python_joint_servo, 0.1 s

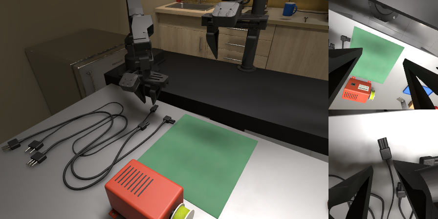R joints 43 14 103 1 63 35, 347 -195 895, -1 1 -100, -13 99 1, 33. L joints 62 29 43 -1 109 66, 288 46 1081, 1 2 -100, -8 100 2, 66. Camera 837 200 1304, -68 -46 -58, -54 84 -4
right.servo_j([0.756, 0.245, 1.802, 0.019, 1.094, 0.618])
right.gripper.move(0.033)
left.servo_j([1.085, 0.512, 0.746, -0.021, 1.898, 1.160])
left.gripper.move(0.066)

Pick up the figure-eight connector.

right.servo_j([0.756, 0.260, 1.797, 0.018, 1.085, 0.618])
